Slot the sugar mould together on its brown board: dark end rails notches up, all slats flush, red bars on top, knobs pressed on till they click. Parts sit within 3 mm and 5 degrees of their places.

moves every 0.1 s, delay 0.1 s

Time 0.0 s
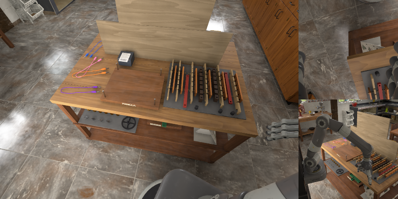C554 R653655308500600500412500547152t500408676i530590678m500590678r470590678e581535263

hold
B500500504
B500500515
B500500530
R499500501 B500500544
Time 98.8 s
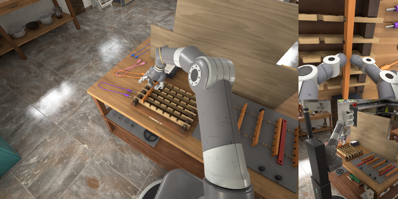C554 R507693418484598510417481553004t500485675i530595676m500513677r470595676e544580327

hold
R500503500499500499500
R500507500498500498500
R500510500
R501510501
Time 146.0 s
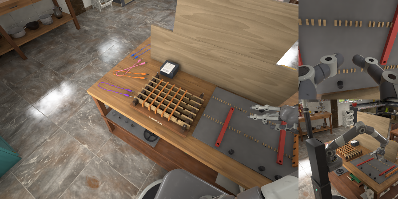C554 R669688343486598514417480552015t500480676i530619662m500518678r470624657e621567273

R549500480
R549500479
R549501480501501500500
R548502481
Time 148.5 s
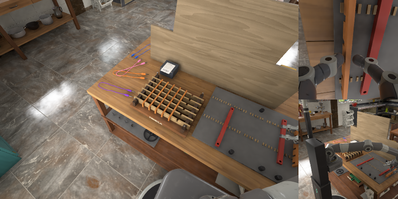C554 R715709325486598517417479551015t500480676i530619662m500518678r470624657e641610271

Rt500504500m500495500
Rt500504500m500495500
Rt500502500m500497499
Rt500507497i500503497m500489495r500496504
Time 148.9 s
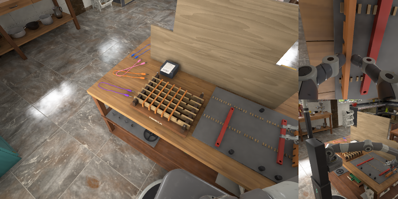C554 R715709325486598517417479551008t500483676i530619662m500514678r470624657e641609271

Rt500512495i500499501m500482491r500493506
Rt500514493i500496503m500480490r500493506
R500498500t500514494i500494504m500480491r500492506
R500490500i500494504r500492506
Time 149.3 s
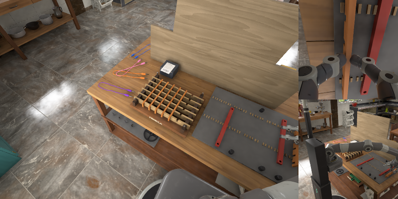C554 R715709325486598517417479551005t500485675i530616664m500512677r470619662e641610271

R500480500i500492505r500492506
R499466500i500492505r500492505
R496456501i500492505r500492505
R486454506i500493504r500492505
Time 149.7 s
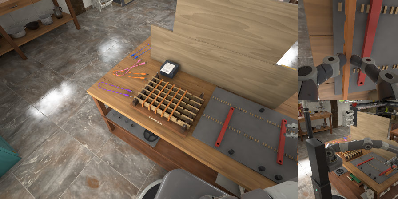C554 R715698325487598517417480551004t500485675i530606671m500513677r470608669e640604270

R473461511i500494503r500492505
R460476516
R452490519i500496501
R449498520i500496501
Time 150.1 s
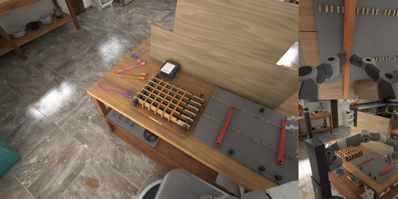C554 R701684330487598517417480552004t500485675i530599675m500513677r470600675e634584269

R448499520i500496502
R448499520
R449499520
R449500520
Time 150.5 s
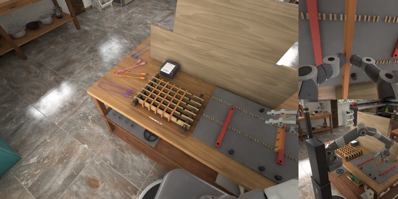C554 R678684339487598517417480552004t500485675i530595676m500513677r470599675e624569270

R449500520
R449499520
R449499520
R449499520
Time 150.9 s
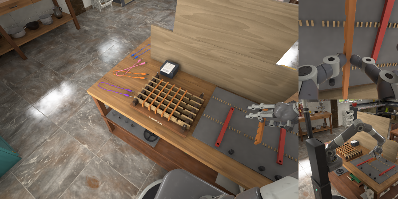C554 R656684347487598517417480552004t500485675i530594677m500513677r470599675e615560273

R449499520e478487513
R449500521
R449500521
R449500520
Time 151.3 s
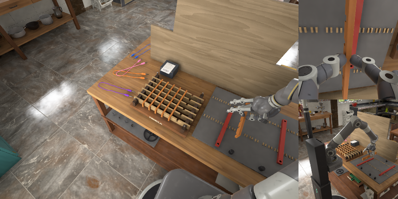C554 R633684356487598517417480552004t500485675i530594677m500513677r470599675e606554278

R449499519
R448499520
R448499521
R449500520
